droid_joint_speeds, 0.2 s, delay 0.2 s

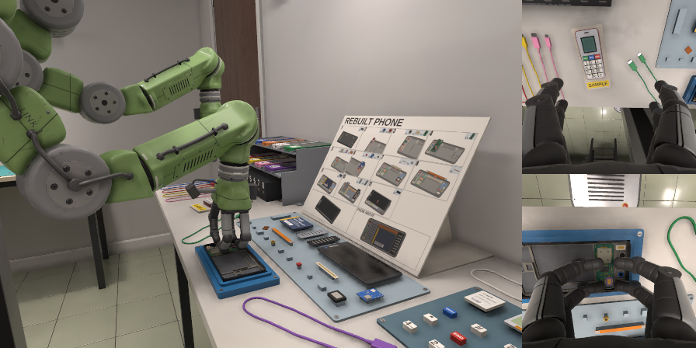R joints -22 -14 29 91 133 143 58, 367 -43 21, -13 10 -99, -1 99 11, 11, tips 18 -14 130, 18 13 131, -18 14 132, -18 -14 130. L joints 15 -32 88 59 64 -153 140, 432 290 173, 0 0 -100, 0 -100 0, 126, tips 18 74 147, 18 -74 147, -18 -74 147, -18 74 147. Torso joints 730. Base. Camera 207 -693 303, 34 92 -19, 93 -36 -5

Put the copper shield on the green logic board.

[-0.13, 0.50, -0.14, -0.36, -0.01, 0.02, 0.46, 0.80, 0.000, 0.000, 0.000, 0.000, 0.000, 0.000, 0.000, 0.000, 0.000, 0.000, 0.000, 0.000, 0.00, 0.01, 0.00, -0.01, 0.00, 0.00, 0.00, 0.00, 0.000, 0.000, 0.000, 0.000, 0.000, 0.000, 0.000, 0.000, 0.000, 0.000, 0.000, 0.000, 0.000, 0.000, 0.000, 0.00]
